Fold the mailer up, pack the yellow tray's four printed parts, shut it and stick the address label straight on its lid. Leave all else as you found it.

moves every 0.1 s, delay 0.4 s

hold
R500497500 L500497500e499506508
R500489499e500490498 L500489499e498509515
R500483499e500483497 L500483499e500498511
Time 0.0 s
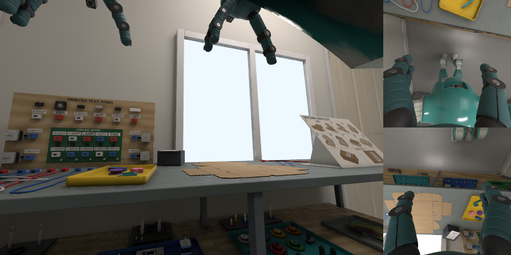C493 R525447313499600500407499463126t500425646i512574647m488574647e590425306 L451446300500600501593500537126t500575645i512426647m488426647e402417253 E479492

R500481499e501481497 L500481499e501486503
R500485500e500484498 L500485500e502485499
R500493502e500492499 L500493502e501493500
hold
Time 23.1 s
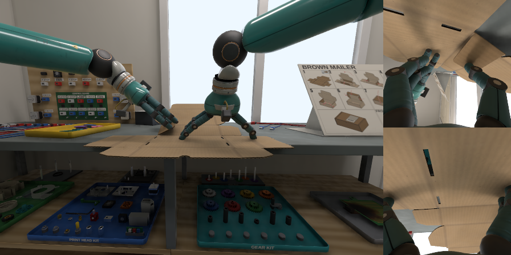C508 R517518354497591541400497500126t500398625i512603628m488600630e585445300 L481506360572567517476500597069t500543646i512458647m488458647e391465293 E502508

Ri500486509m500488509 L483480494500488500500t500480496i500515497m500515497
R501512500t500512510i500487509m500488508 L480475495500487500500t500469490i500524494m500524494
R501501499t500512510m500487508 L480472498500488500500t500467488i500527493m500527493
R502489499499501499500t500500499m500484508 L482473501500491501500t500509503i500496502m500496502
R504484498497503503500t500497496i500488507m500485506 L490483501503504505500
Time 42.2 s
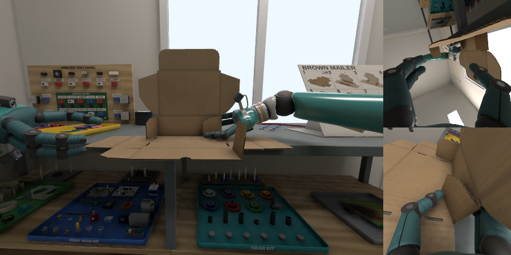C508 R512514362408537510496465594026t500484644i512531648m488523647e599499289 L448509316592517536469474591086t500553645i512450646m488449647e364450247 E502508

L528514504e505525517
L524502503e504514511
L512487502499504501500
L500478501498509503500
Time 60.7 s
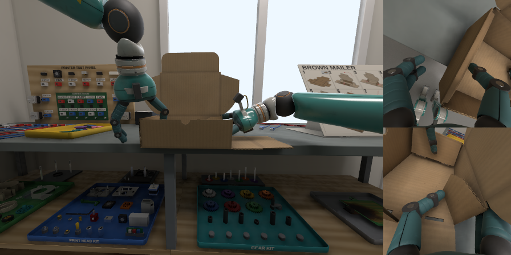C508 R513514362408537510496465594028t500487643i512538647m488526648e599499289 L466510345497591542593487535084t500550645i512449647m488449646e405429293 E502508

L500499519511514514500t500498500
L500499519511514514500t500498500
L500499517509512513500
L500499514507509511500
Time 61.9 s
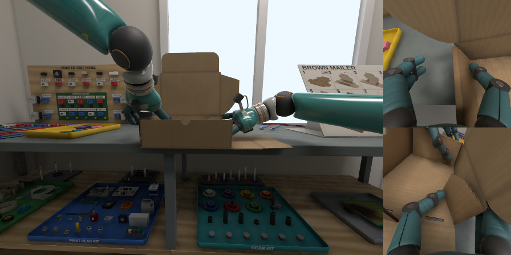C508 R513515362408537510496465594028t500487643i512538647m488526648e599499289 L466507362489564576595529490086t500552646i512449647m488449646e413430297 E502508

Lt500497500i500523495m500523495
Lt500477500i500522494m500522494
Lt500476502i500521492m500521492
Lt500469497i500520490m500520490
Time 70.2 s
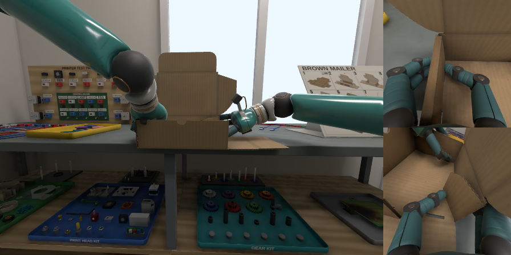C508 R512515362408537510496465593026t500489643i512538647m488526648e598500289 L471514363496559581600510498017t500502637i512469642m488468644e414439302 E502508

L501501501500501500500e500498499
L501496502501504501500e496493496
L502491502500509500500m500497500
L501487502500511500500m500489501
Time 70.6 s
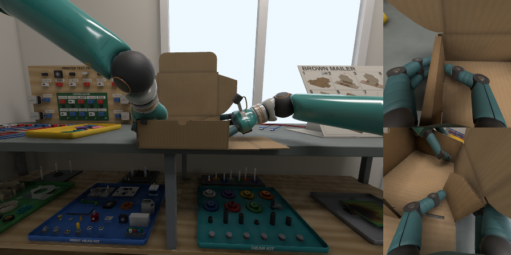C508 R512515362408537510496465594026t500489643i512538647m488526648e598500289 L471514363497559581599510497017t500502637i512469642m488467644e414439302 E502508

L499490501500512500500m500483500
L500496501499508500500i500500501m500493501
Lm500500501
Lm500505500
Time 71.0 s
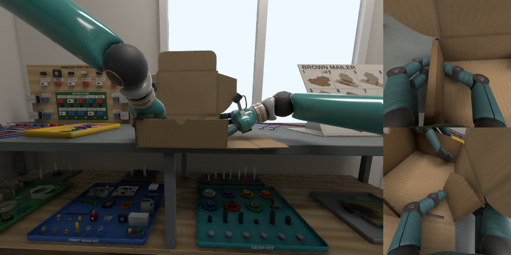C508 R511514361407537510496465594026t500489643i512538647m488526648e598500289 L471511362503560580599511488013t500502637i512469642m488475644e411436299 E502508

Li500501500
hold
L500503502501500500500m500502500
L500506503502500500500m500501500
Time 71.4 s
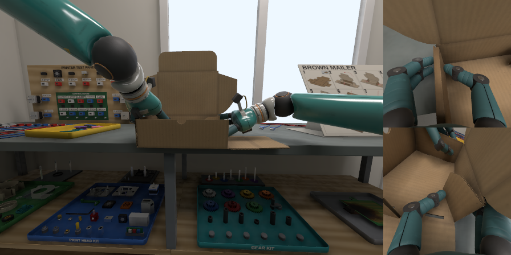C508 R512514361407537510496465594026t500489643i512538647m488526648e598500289 L471509362510560579597511479017t500502637i512469643m488466645e406435296 E502508

L500507503502500499500
L500507502502500499500
L500509501
L500512502
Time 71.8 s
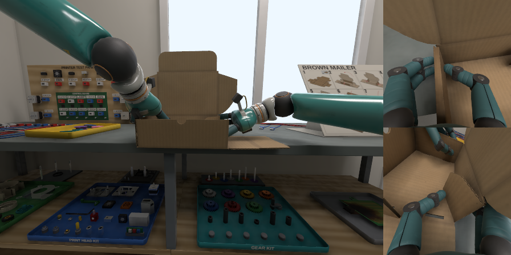C508 R512515361407537510496465594026t500489643i512538647m488526648e598500289 L471510363510559580597511479015t500502637i512469643m488469644e406435296 E502508

L500515502
L499516502
L499516502i500501502m500501501
Li500501503m500501502
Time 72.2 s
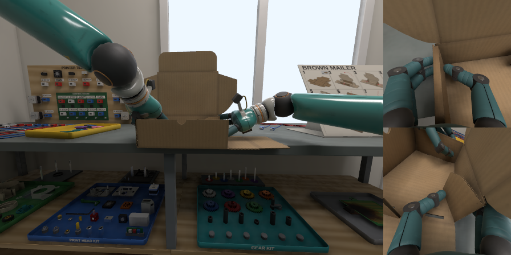C508 R512515362408537510496465594026t500489643i512538647m488526648e598500289 L472511363511558581597511479015t500502637i512469643m488469644e406437297 E502508

hold
hold
R504514501 L499498502t500521508i500502501m500502501e502501501
L500482501t500534509i500496501m500496501e499489495
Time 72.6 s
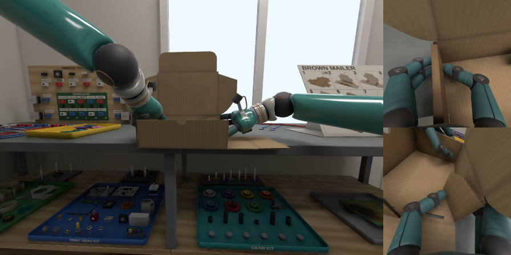C508 R512515362408537510496465594026t500489643i512538647m488526648e598500289 L472512363511560579597510478015t500501637i512470644m488470645e406437297 E502508

R504513501 L502463496t500531507m500496500e494480488
L499452489503501500500i500496500e487476480
L489455492497508500500e468484470
L479464499490515500500m500499500e456496465
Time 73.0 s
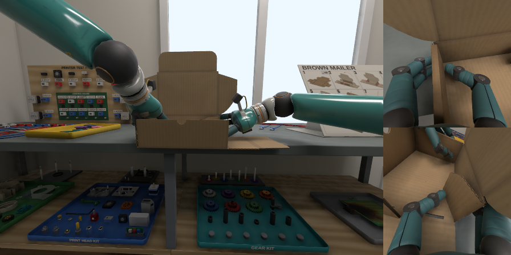C508 R512515361407537510496465594026t500489643i512538647m488526648e598500289 L472510363511561579597511478022t500510641i512470646m488471647e406436297 E502508

L476473504489518499500e460504468
L479480506490517499500
L480484508491516499500
L480485510491516499500e486510491
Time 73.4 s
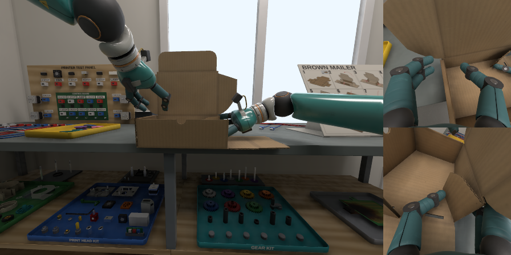C508 R512515361408537510496465594026t500489643i512537647m488526648e598500289 L469492359517562577595510471051t500535645i512466647m488467647e399427288 E502508

L480487511490517500500e490517500
L482489512490518500500e496518507
L500496518494511499500e508514518
L521505525498502500500
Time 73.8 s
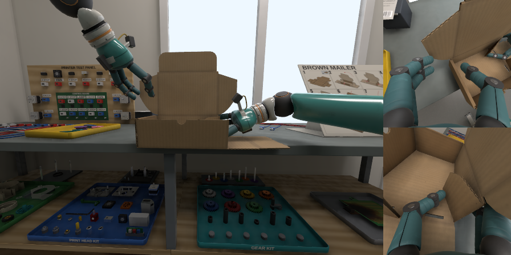C508 R512515361408537510496465594026t500489643i512537647m488526648e598500289 L459483361535572560585503448052t500535645i512466646m488466647e386428277 E502508

L528509520501492501500
L523507510504484501500
Ri500501500 L515503503505483500500
L510502501505486500500
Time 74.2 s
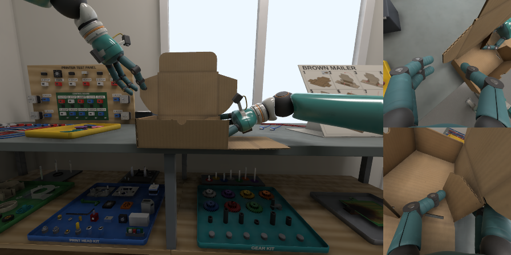C508 R512515361408537510496465594026t500489643i512537647m488526648e598500289 L456480367545578544574495433052t500535645i512466646m488466647e385435280 E502508

L507502499503486501500
L504501497501485500500
L503501496499484500500
L503501496499483500500
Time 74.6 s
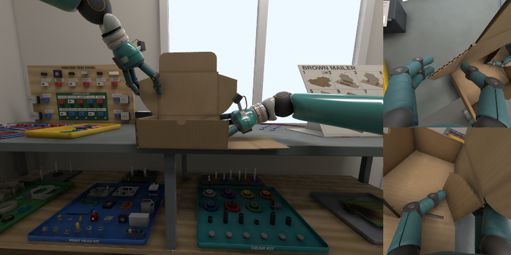C508 R512515361408537510496465594026t500489643i512537647m488526648e598500289 L464482371534575556586499449052t500535645i512466646m488466647e393432285 E502508

L503501497500482500500e516488504
L504501496500483500500
L505500490500492500500
L506500483500505500500
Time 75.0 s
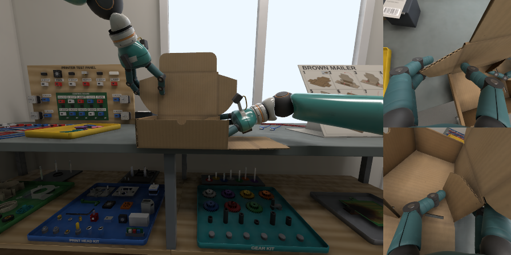C508 R512515361408537510496465594026t500489643i512538647m488526648e598500289 L466482370520574564595500469052t500535645i512466646m488466647e396428286 E502508

R504513500 L509499479500515500500
L511499479499520500500m500503499
L511499481499522500500m500505499
L510499484500523500500
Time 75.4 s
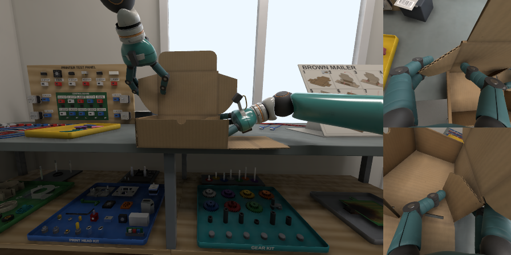C508 R512514361408537510496465594026t500489643i512538647m488525648e598499289 L467482366510574567599500485053t500535645i512466646m488464647e401424287 E502508

L510500488500523499500m500509499e487505492
L512500491499524499500m500509499
L516500495500524500500i500504500m500508499
L519501499500524500500i500508499m500506499
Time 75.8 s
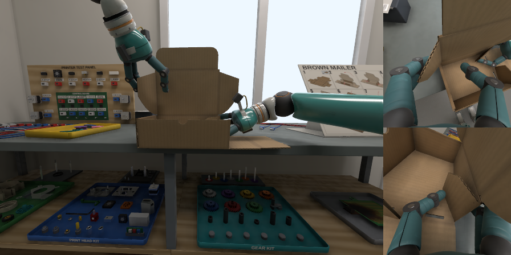C508 R512514361408537509496465594026t500489643i512538647m488525648e599499289 L472481357529574561590500457055t500535645i512466646m488461647e394426283 E502508

L521502504499522500500i500514499m500500501
L522504508499520499500i500522499m500497501
L517504507499514499500i500526499m500496501
L505502504500506500500i500515499
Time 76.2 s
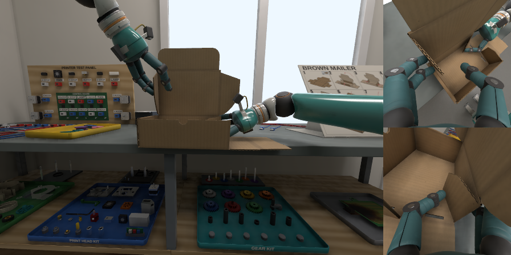C508 R513515362408537510496465594025t500489643i512538647m488525648e599500289 L476481353547574548570501429057t500535645i512453647m488469646e390429281 E502508

hold
Li500503500
Li500499501
Li500496501
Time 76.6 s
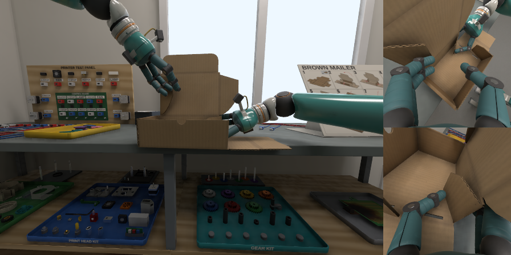C508 R513515362408537510496465594026t500489643i512538647m488526648e599499288 L483481355557574535552500415049t500535645i512471646m488467647e393434286 E502508

L498501501499497500500t500493500i500502501m500508500
L492501499499491500500t500497500i500500501m500502500
L487501498500486500500t500487497i500508499m500510498e494487487
L483501496500481500500t500475492i500516495m500519495e493486485
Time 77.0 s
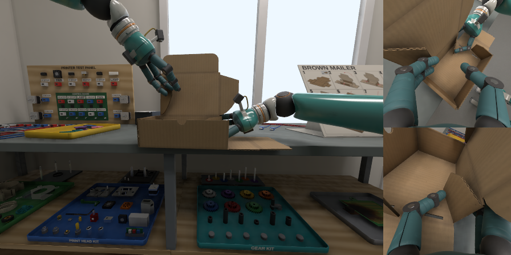C508 R513515362408537510496465594026t500489643i512538647m488526648e599499289 L483481355557574535552501414047t500535645i512477645m488466647e393434287 E502508

L481501495500479500500t500466486i500522491m500527491e494488486
L482500494500479500500t500474489i500516493e493494489
L483498494499479500500t500513506i500485505m500492504e494500493
L485498494499481500500e495501495
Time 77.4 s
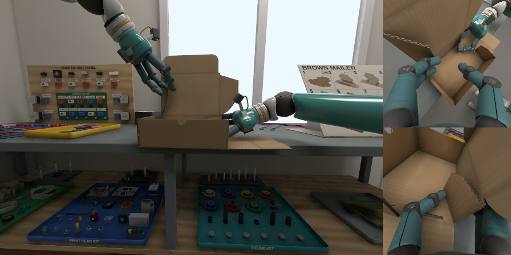C508 R513515362408537510496465594026t500489643i512538647m488526648e599499289 L479481354552574543564500423032t500527644i512483645m488473646e391431284 E502508

L494500493498489503500e501501502
L509503489495501510500t500509503e513497512
L523509486492510515500e527491520
L531513486490514517500e538487524
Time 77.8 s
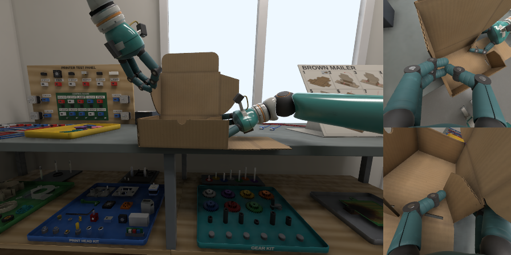C508 R513515362408537510496465594026t500489643i512538647m488526648e599499289 L471480351536574557585500447003t500509640i512490643m488488643e388428279 E502508

L533519497492512515500
L533530516495506508500
L526540529498502502500
L515546531
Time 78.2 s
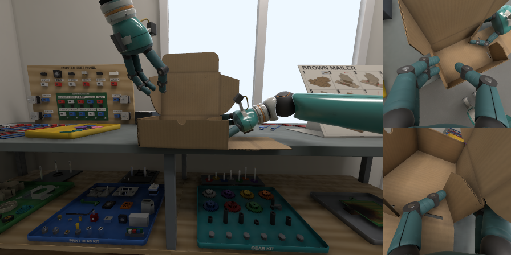C508 R513515362408537510496465594026t500489643i512538647m488526648e599499289 L476483345525583550582509444029t500524645i512478646m488478647e393427283 E502508

L506546525e514521516
L502541517
L500533510
L500526505
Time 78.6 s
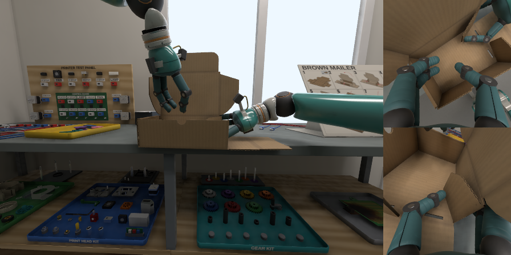C508 R513515362408537510496465594026t500489643i512538647m488526648e599499288 L488497352520589542576514436029t500524645i512477646m488478647e410428295 E502508

L500518502
hold
L498509501t500502501
Lt500503501
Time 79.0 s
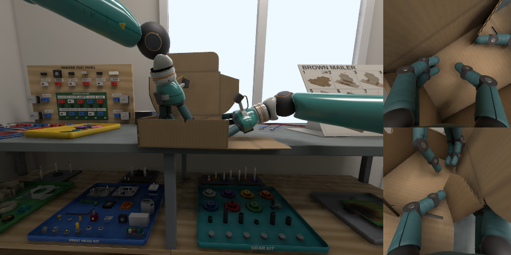C508 R513515362408537510496465594026t500489643i512538647m488526648e599499289 L489513358520588542576514436029t500524645i512477646m488478647e415437301 E502508

Lt500503502
R500509501500498498500t500496502m500495499 Lt500504502
R500504502500494498500t500499500m500499500 L498510502
R501498504500491498500t500499500i500502500m500502500 L498511502t500505502
R502492506500490499500t500497500i500503500m500503500 L498512501
R505488506500493500500t500496500i500505500m500504500
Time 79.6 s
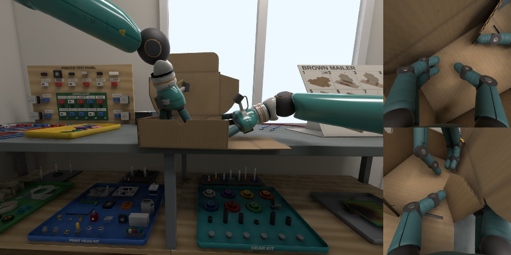C508 R513515362408537510496465594026t500489643i512538647m488526648e599499289 L490514359521588543575514436028t500522644i512477646m488477646e415438302 E502508

R514491504t500488501i500507500m500507500 Lt500506502
R524494503500501500500t500471502i500515500m500513499 Lt500506502
R534495501500504500500t500458500i500521500m500519499e523495489 Lt500506503
R538495499500506500500t500468501i500518500m500518499e529496484 Lt500507503
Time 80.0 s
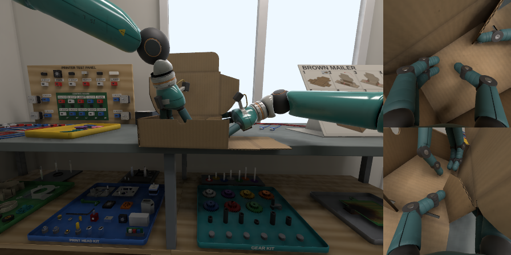C508 R513513362408539500485466593029t500488643i512540647m488527648e594496293 L490514359521588543575513436028t500522645i512477646m488477646e415438302 E502508

R541496498500508500500t500485500i500509499e531497481
R537494491499507500500i500500499
R530489478499505500500t500502500i500496499 Lt500508503
R525484467500503500500i500494500
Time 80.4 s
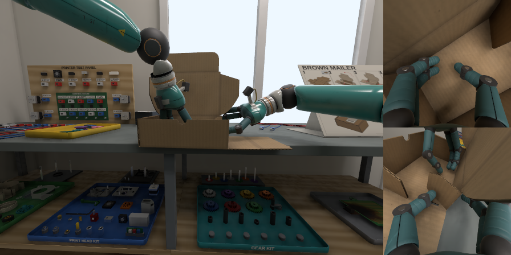C508 R523509363408539500486465593067t500462645i512553647m488539648e598494292 L490514359521588543575513436028t500522645i512477646m488477646e415438302 E502508

R524482463500502500500i500494500 Lt500509503
R524481462500502501500i500493500
R524481461499502501500i500494500
R524481461499502500500e529476459 Lt500510503
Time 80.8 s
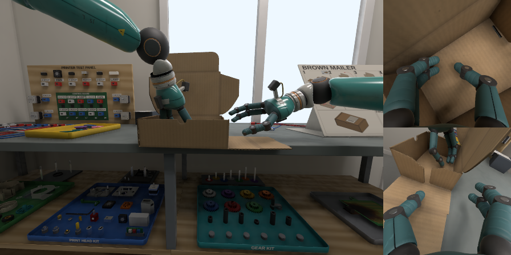C508 R538506358408539509495466594091t500447645i512560647m488551647e612492281 L490514359522588543575513436028t500522645i512477646m488477646e415438302 E502508

R523482463500502500500e526472457
R521483466e519477462
R518485471499501501500e513491466 Lt500511503
R514490479e508498475 L499513501m500499501
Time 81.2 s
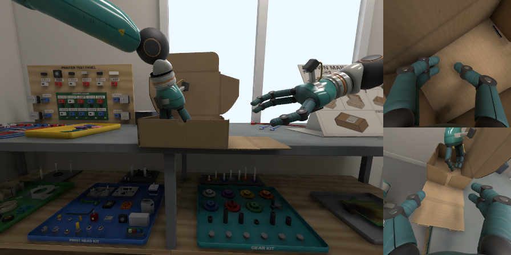C508 R549497341409539513499465594087t500448645i512553646m488551647e628487264 L490514359522588543575513436028t500522645i512477646m488477646e415438302 E502508

R507496490e503501489
Re500502499 Lt500511503
Lt500512503
R501502503500500500500
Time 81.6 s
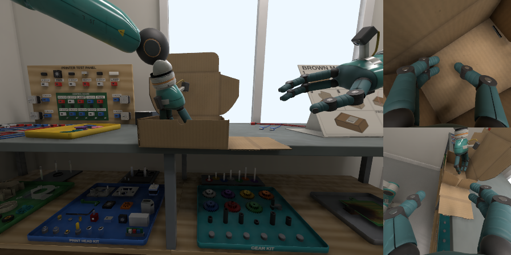C508 R558489326409539516502465594086t500448645i512551647m488551647e637478247 L490514359522588543575513436028t500523645i512477646m488477646e415438302 E502508

L499513501
R501503503500501499500
R501505505501502498500
R503507508503503497500 Lm500498500
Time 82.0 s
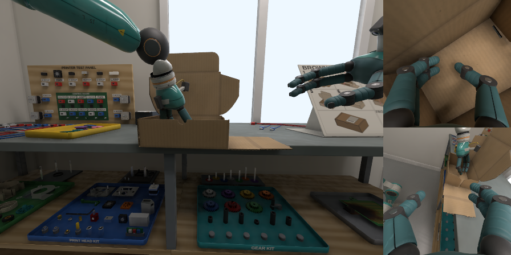C508 R560488323409539516502465594086t500448645i512551647m488551647e638478244 L490514359522588543575513436028t500523645i512477646m488478647e415438302 E502508

R504510511505504496500e500505498
R505511514506506495500e500506498 Lm500497500
R507512517508507494500e500504498
R509513519510508492500e500504497 Lm500498501
